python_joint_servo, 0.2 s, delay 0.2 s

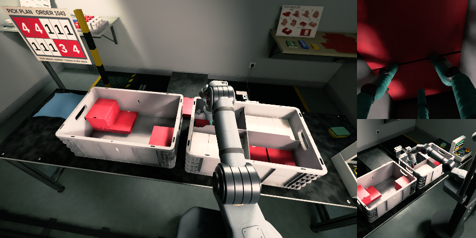R joints -21 10 71 63 -42 61 71, 675 44 62, 1 -35 -94, 86 49 -17, 74. Torso joints 740. Base. Head 10 49. Camera 16 183 871, 65 12 -75, 17 -98 0
arm.servo_j([-0.361, 0.166, 1.242, 1.104, -0.736, 1.061, 1.237])
arm.gripper.move(0.074)
torso.move(0.740)
base.move(0.000, 0.000, 0.000)
head.move(0.175, 0.848)

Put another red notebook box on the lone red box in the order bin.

arm.servo_j([-0.355, 0.173, 1.242, 1.116, -0.741, 1.045, 1.240])
arm.gripper.move(0.073)
